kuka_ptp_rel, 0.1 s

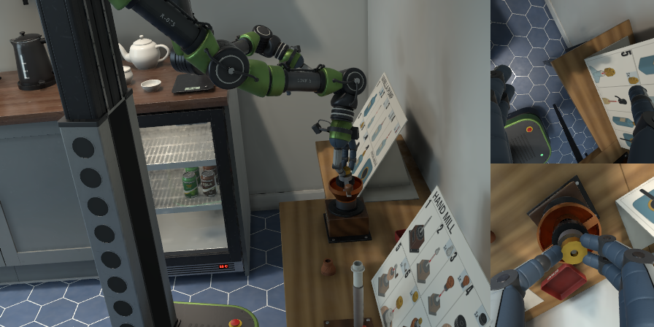R joints -30 34 43 -23 -102 -42, 562 20 193, 4 11 -99, 30 95 11, 19, tips 0 -18 144, 12 17 146, -12 18 146. L joints 64 -1 91 59 -73 79, 393 571 228, 38 18 -90, 88 -37 30, 126, tips 0 75 145, 12 -74 147, -12 -74 147. Torso joints 844. Base. Camera 670 -1432 974, -23 86 -45, 97 20 -10

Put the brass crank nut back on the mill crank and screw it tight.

R: PTP_REL {A1 0.91, A2 1.07, A3 -2.00, A4 6.06, A5 -0.58, A6 10.61}
R: GRIP(3.6)
